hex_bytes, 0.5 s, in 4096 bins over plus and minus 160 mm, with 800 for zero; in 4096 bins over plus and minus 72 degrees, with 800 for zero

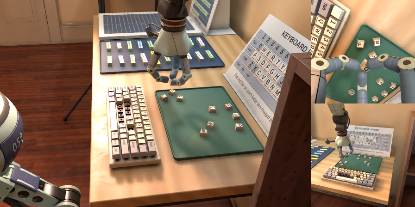R 48 413 733, 1 100 0, 98 -1 19, 15, tips 0 -15 131, 15 7 132, -14 6 132. Base. Camera 480, 1 55 84, 100 -1 0

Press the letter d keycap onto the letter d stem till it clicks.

76C44A8068057FD20EFF4800800800800800800800800800800800800
